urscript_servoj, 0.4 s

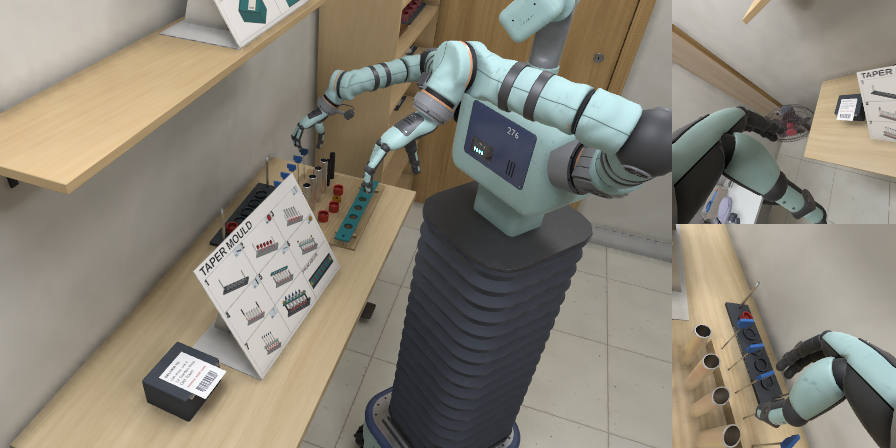R joints -50 60 36 123 75 -61 39, 234 -536 219, 1 1 -100, 95 -30 0, 41, tips 13 12 105, 18 66 106, 3 66 106. L joints 123 64 -86 108 122 -95 100, 439 113 552, 0 0 -100, -100 0 0, 81, tips 13 10 103, 18 -89 104, 3 -90 105. Torso joints 430. Base. Camera 949 742 1067, -43 -67 -61, -86 51 5
servoj([-0.8697, 1.0502, 0.6326, 2.1533, 1.3011, -1.0666, 0.6768]) # right
rq_move(125) # right
set_thumb([0.013, 0.012, 0.105]) # right
set_index([0.018, 0.066, 0.106]) # right
set_middle([0.003, 0.066, 0.106]) # right
servoj([2.1409, 1.1150, -1.4931, 1.8922, 2.1266, -1.6665, 1.7520]) # left
rq_move(0) # left
set_thumb([0.013, 0.010, 0.103]) # left
set_index([0.018, -0.089, 0.104]) # left
set_middle([0.003, -0.090, 0.105]) # left
set_torso([0.430])
set_base([0.000, 0.000, 0.0000])

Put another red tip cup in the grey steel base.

servoj([-0.8913, 0.7196, 0.5551, 2.3442, 1.0113, -1.2184, 0.8656]) # right
set_thumb([0.012, 0.012, 0.105]) # right
servoj([2.1402, 1.1119, -1.4937, 1.8908, 2.1242, -1.6659, 1.7532]) # left
